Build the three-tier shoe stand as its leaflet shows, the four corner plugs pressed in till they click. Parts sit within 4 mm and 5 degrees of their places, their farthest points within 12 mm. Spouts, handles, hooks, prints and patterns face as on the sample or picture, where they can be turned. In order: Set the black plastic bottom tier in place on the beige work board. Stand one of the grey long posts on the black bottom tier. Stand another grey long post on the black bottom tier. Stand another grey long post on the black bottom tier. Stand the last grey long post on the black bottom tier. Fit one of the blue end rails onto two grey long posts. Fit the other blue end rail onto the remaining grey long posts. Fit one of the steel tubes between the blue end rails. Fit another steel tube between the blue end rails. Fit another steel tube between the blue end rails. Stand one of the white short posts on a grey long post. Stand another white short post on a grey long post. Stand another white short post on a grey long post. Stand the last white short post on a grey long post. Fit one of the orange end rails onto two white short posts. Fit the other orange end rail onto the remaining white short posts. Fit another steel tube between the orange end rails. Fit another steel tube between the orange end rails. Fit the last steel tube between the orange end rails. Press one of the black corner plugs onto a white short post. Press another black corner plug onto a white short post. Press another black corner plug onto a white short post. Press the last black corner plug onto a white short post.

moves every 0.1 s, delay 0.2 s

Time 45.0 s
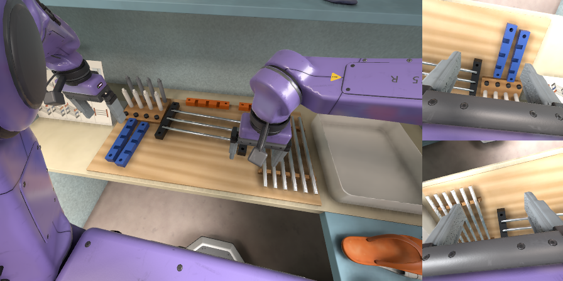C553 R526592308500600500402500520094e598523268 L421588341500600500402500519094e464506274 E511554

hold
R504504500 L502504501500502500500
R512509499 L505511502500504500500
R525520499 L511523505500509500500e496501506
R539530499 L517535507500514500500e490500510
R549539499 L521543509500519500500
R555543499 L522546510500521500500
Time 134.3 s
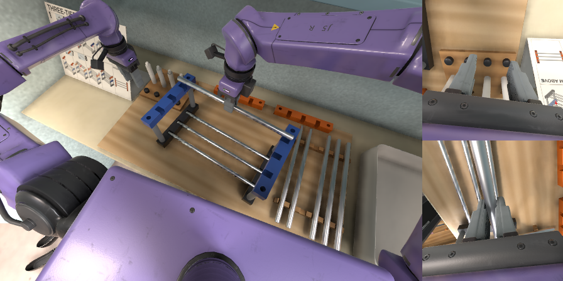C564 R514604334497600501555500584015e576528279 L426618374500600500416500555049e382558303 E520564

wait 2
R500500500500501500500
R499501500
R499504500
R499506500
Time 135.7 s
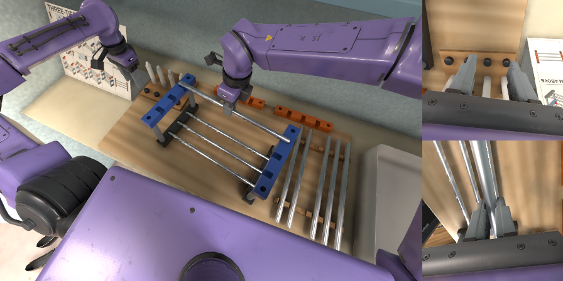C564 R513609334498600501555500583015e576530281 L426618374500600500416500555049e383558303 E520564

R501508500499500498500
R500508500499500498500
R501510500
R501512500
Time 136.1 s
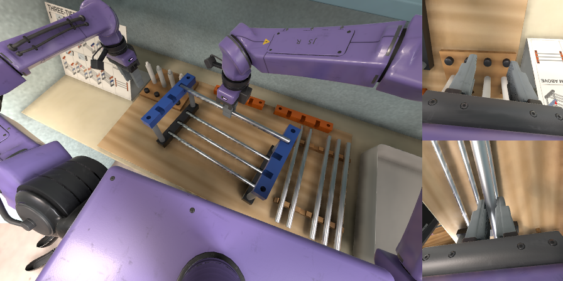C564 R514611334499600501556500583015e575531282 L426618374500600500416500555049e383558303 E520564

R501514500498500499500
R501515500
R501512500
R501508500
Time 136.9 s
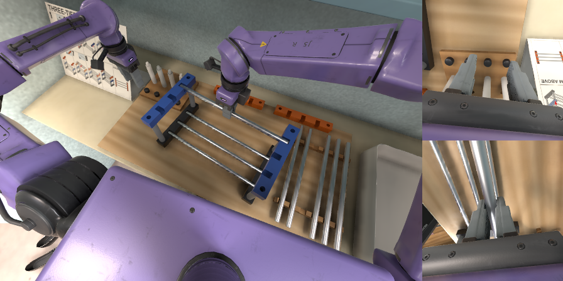C564 R513612334500600500556500583015e575531283 L426618374500600500416500555049e383558303 E520564

hold
hold
hold
R501500500500500500512
hold
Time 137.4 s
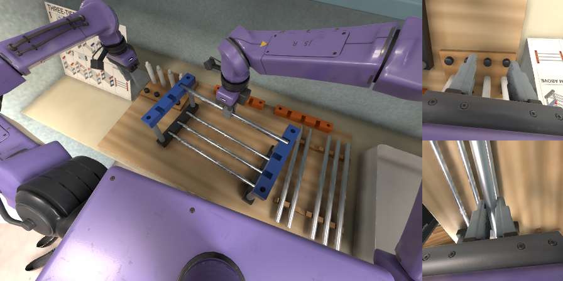C564 R513612334500600500556500583015e574531282 L426618374500600500416500555049e383558303 E520564

hold
hold
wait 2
R500491500
R500481500
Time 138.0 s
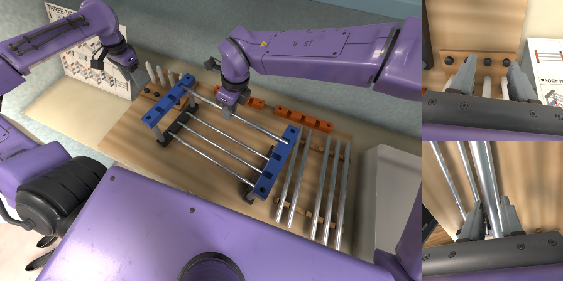C564 R514612334500600500556500583027e574531282 L426618374500600500416500555049e382558303 E520564

R502469500500502500500
R505463498500504500500
R514461493500508500500
R526464488500512500500
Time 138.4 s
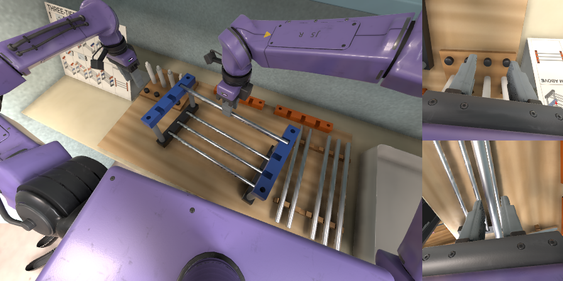C564 R514604334500600500557500582027e575527280 L426618374500600500416500555049e382558303 E520564

R541471480501517501500
R552479474501521501500e543482461
R558488469501523501500e547486456
R559496467501524501500e546491454
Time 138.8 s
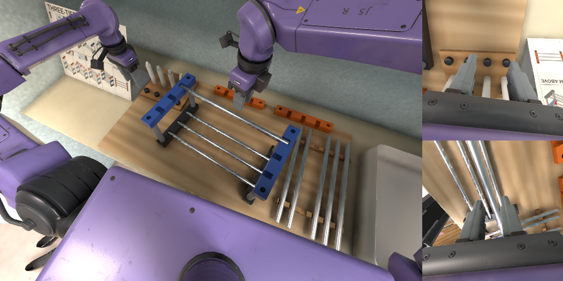C564 R523595330499600501568500573027e581523274 L426618374500600500416500555049e383558303 E520564

R557504467501525501500
R555510467501525501500
R553516467501525500500
R551520467501525500500
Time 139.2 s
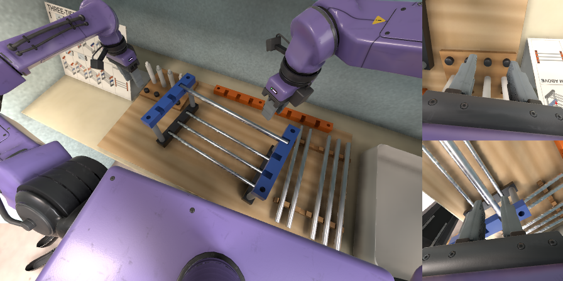C564 R542593319498600503586500552027e597519259 L426617374500600500416500555049e382558303 E520564

R549525467500525500500
R547529467499525500500
R544534468498525499500
R542539469498525499500
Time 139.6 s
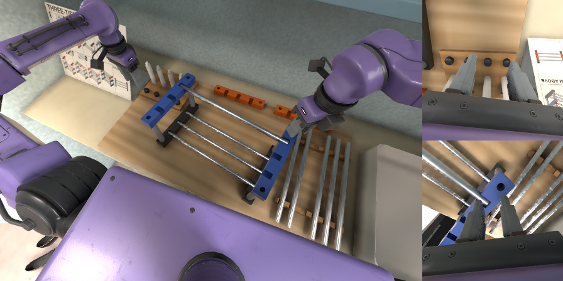C564 R561601307498600505598501522027e612524241 L426617374500600500416500555049e382558303 E520564

R538545471497526499500
R533550473497525499500e517520482
R524556479497524499500e512518497
R515560487498523500500e507516512
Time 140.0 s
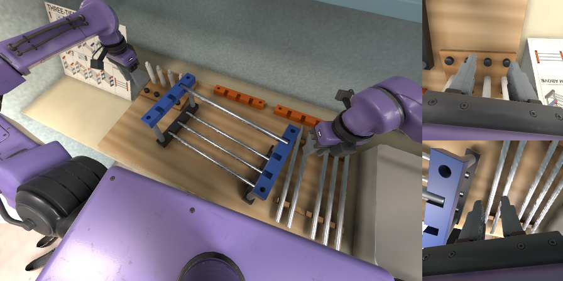C564 R573612299499600503600501497027e618529233 L426617374500600500416500555049e382558303 E520564

R502560499498522500500e502515532
R491557509498520500500 Le499505500
R487547513499516500500
R487535512500511500500
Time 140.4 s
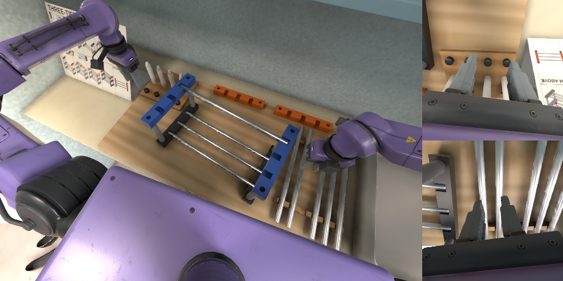C564 R576634296500600500595500468027e621536240 L426617374500600500416500555049e382559303 E520564

R492520508501506500500
R496509503
hold
hold
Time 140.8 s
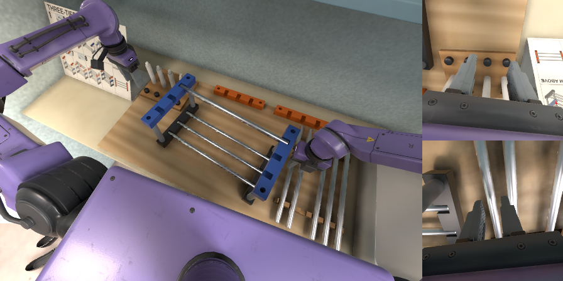C564 R573644299500600500591500458027e620539249 L426618374500600500416500555049e382560303 E520564

hold
R499509500500501500500
R499518500
R499524500
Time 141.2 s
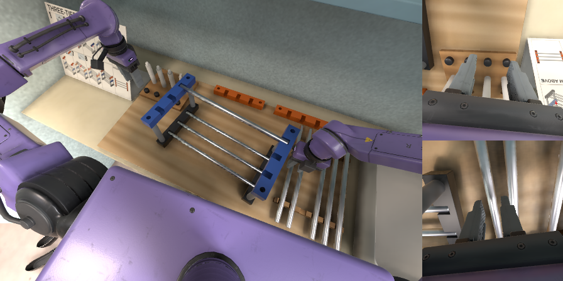C564 R573644299500600500591500458027e620539249 L426618374500600500416500555049e382560303 E520564

R499523500
R500515500
hold
R500502500
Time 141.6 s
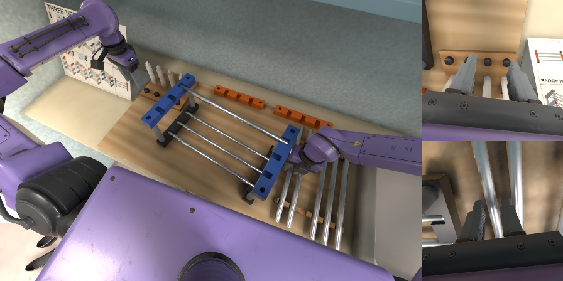C564 R573651299500600500591500458027e619542253 L426618374500600500416500555049e382560303 E520564

R500501500500500500473
R500500500
hold
hold
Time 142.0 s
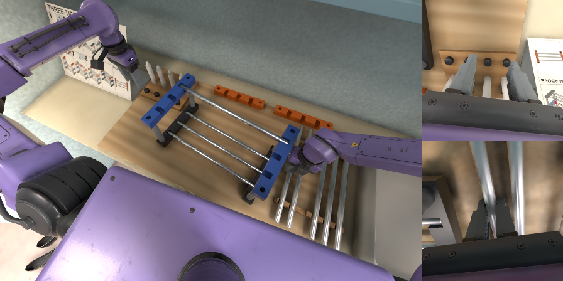C564 R573652299500600500591500458015e619543254 L426618374500600500416500555049e382560303 E520564

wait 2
R500494500
R500486500
R503475499500497500500
R507465497500493500500
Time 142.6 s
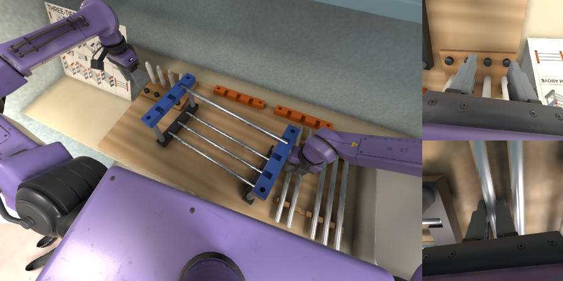C564 R573652299500600500591500458015e619543254 L426618374500600500416500555049e382560303 E520564

R512452494500488500500
R515442491500485500500
R513435491500482500500
R507433492500480500500
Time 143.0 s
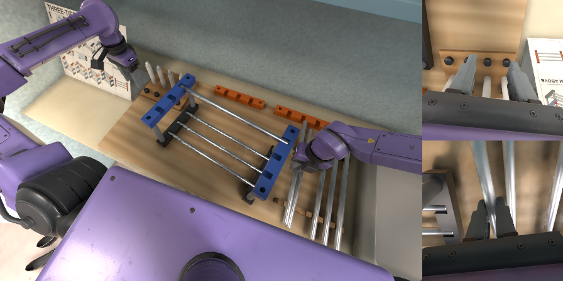C564 R575641298500600500593500463015e620539246 L426618374500600500416500555049e382560303 E520564

R494433495500479500500
R481436498500478500500
R467441502500478500500
R456448505500477500500
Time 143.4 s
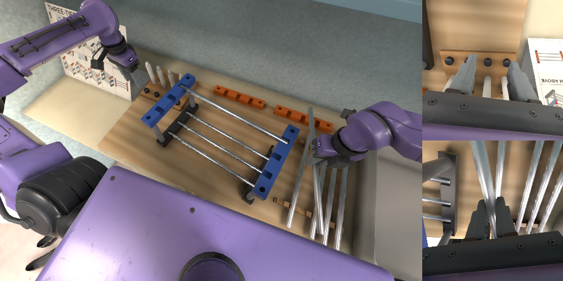C564 R577620296500600501599500484015e621533231 L426618374500600500416500555049e382560303 E520564

R447456508501476500500
R442463510501476500500
R438469511501476501500
R435474511501476501500
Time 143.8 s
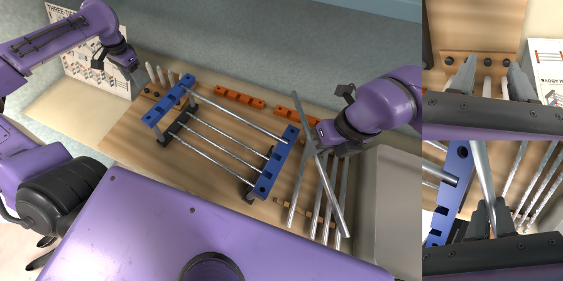C564 R565602297500600502599500510015e615525232 L426618374500600500416500555049e382560303 E520564

R433479512501475501500e463481538
R431484512501475501500e460484539
R430488513501476502500e457488541
R429492513500477502500
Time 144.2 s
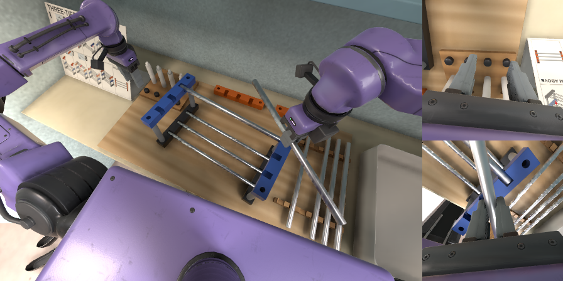C564 R545592300500600503593499537015e605517244 L426618374500600500416500555049e382560303 E520564

R429497512500477502500
R430504512500478501500
R434512511501479501500
R440520510501481501500
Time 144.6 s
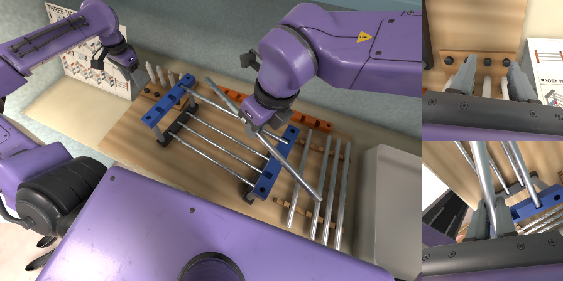C564 R519589305498600502578500563015e586514260 L426618374500600500416500555049e382560303 E520564

R452530507501483502500
R465536505500486502500e471515526
R480534503500489501500
R490528501500493501500
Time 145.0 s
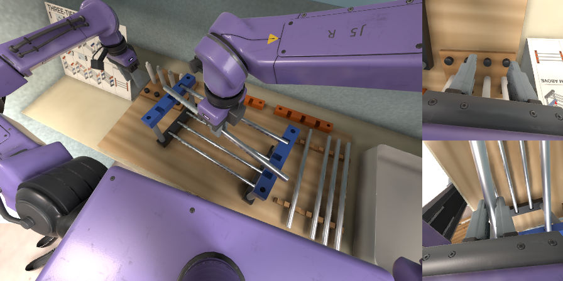C564 R501596308497600502562500578015e573518271 L426618374500600500416500555049e383560303 E520564

R496517500
hold
hold
hold
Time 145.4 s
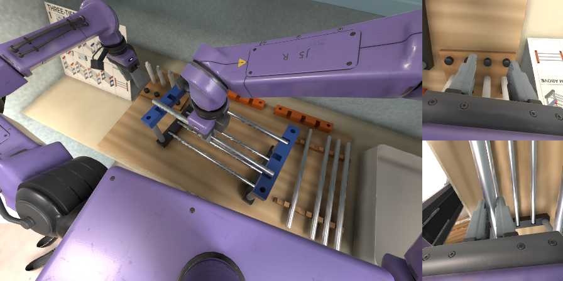C564 R497604309496600502556500583015e570520275 L426618374500600500416500555049e382560303 E520564

hold
R500500500
R500501500500499500500
R500503500
R500505500
R500506500
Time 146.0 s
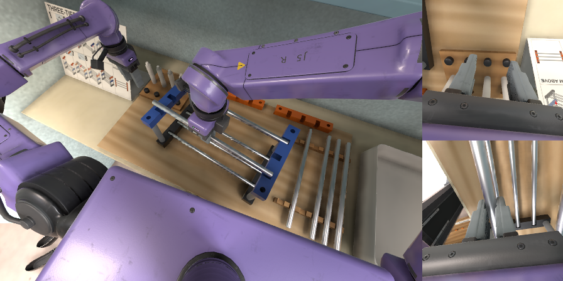C564 R497605309496600502556500583015e570520275 L426618374500600500416500555049e382560303 E520564

R500506500
R500506500
R501507499
R501507499
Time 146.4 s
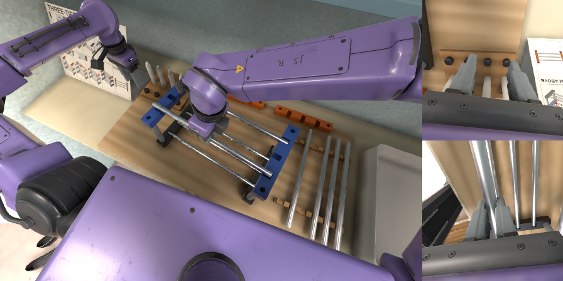C564 R497607309496600502555500583015e570521276 L426618374500600500416500555049e382560303 E520564

R501507499
R501506500
R500506500500500499500
R500507500499500498500
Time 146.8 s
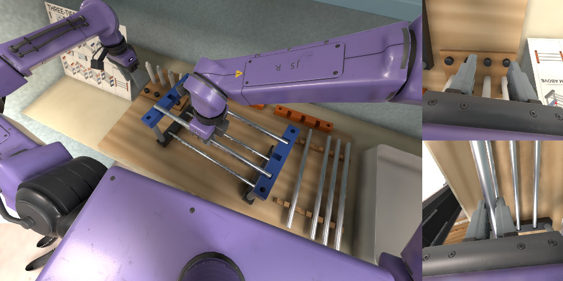C564 R497609308496600502555500583015e570522276 L426618374500600500416500555049e382560303 E520564

R500507500498500497500
R501507500498500497500
R501507500
R501507500
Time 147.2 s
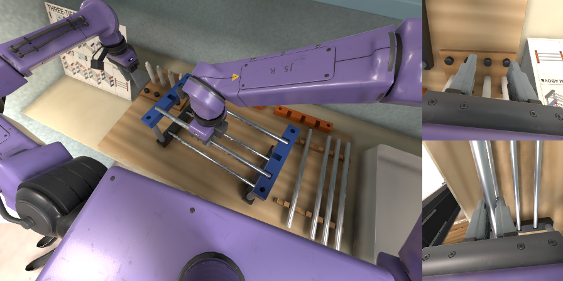C564 R497611308498600501555500583015e568523277 L426618374500600500416500555049e382560303 E520564

R501509499
R501508499
R501506499
R501504500
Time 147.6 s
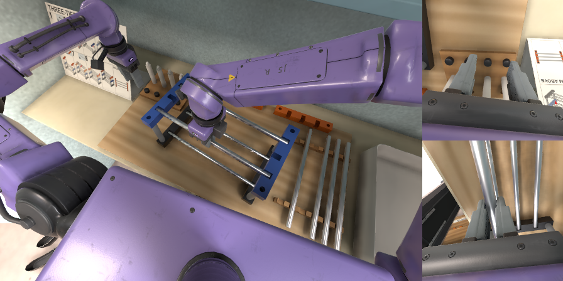C564 R497612309500600500555500583015e567523278 L426618374500600500416500555049e382560303 E520564

R501501500
R501500500500500500500
hold
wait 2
R500500500500500500512
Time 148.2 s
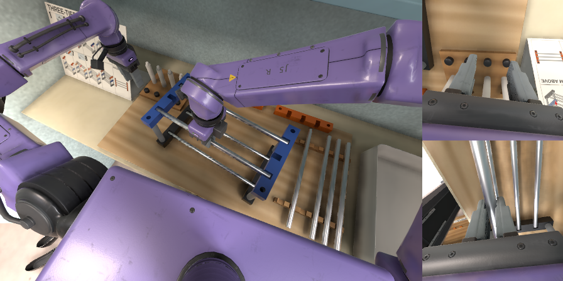C564 R497612308500600500555500583015e568523278 L426618374500600500416500555049e382560303 E520564

hold
hold
hold
hold
hold
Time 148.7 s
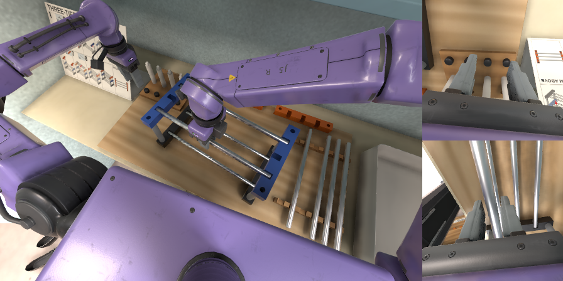C564 R497612309500600500555500583027e567523278 L426618374500600500416500555049e382560303 E520564

R501491499
R501482499
R502469499500502500500
R505462499500504500500
R516460496500508500500e515482479
R529463493500512500500
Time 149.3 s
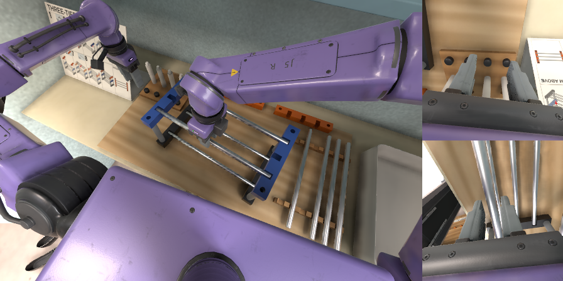C564 R497608308500600500556500583027e569521276 L426618374500600500416500555049e382560303 E520564

R545471489499517500500
R558478486499521500500
R565487485499523499500
R568494485499524499500
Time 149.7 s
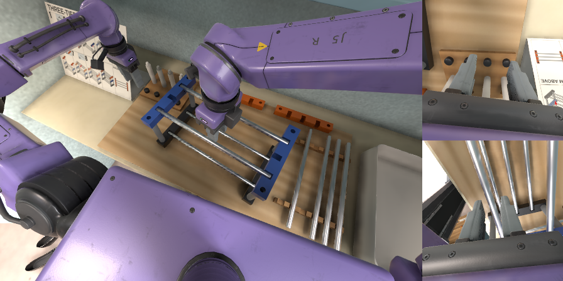C564 R505595307500600500565500576027e576516268 L426618374500600500416500555049e382560303 E520564

R567502486499524499500e545500459
R566508487499525499500
R564513487499525499500
R562517488499525499500
